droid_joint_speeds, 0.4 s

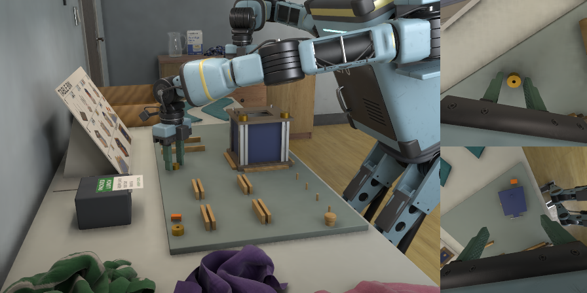R joints 148 72 -120 135 -82 84 -13, 356 -312 197, 1 0 -100, -96 29 -1, 98. L joints 106 -7 -107 31 99 -75 -6, 631 18 31, 0 0 -100, -70 -71 0, 39. Torso joints 421. Base. Camera 705 1114 449, -17 -93 -32, -98 19 -2

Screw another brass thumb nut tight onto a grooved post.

[0.00, 0.00, 0.00, 0.00, 0.00, 0.00, 0.00, 0.11, 0.00, 0.00, 0.00, 0.00, 0.00, 0.00, 0.00, 0.86, 0.000, 0.000, 0.000, 0.000]
